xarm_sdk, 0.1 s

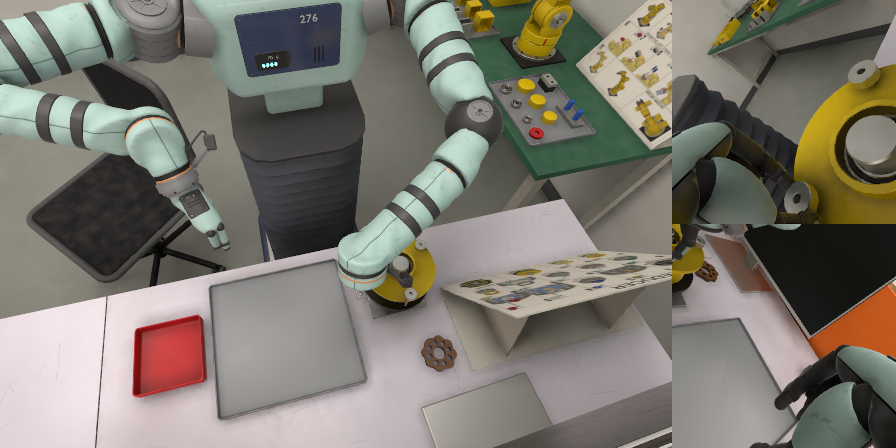R 379 -200 245, 0 0 -100, 94 35 0, 20, tips 13 17 104, 13 62 106, 6 37 62. L 426 77 139, -1 0 -100, 92 -38 0, 14, tips 15 -20 104, 13 -56 105, 5 -38 53. Base. Camera 732 -68 832, -49 12 -86, 23 97 1
right.set_servo_cartesian([379.3, -199.9, 245.3, 179.8, 0.2, 110.4])
right.set_gripper_position(208)
right.move_thumb(12.8, 16.9, 103.9)
right.move_index(13.2, 61.8, 105.8)
right.move_middle(5.6, 36.8, 62.1)
left.set_servo_cartesian([426.3, 76.7, 139.1, -179.7, 0.3, 67.5])
left.set_gripper_position(146)
left.move_thumb(15.4, -20.4, 104.3)
left.move_index(12.9, -55.9, 105.3)
left.move_middle(5.4, -37.9, 53.0)
base.move(0.0, 0.0, 0.0)

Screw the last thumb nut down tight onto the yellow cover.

right.set_servo_cartesian([379.4, -199.7, 245.4, 179.8, 0.2, 110.4])
right.set_gripper_position(215)
right.move_thumb(13.0, 17.4, 104.0)
right.move_index(13.2, 61.7, 105.8)
right.move_middle(5.6, 36.8, 62.2)
left.set_servo_cartesian([426.4, 77.5, 138.7, -179.7, 0.2, 89.0])
left.set_gripper_position(187)
left.move_thumb(15.4, -17.7, 104.4)
left.move_index(12.9, -58.4, 105.2)
left.move_middle(5.4, -38.0, 53.0)
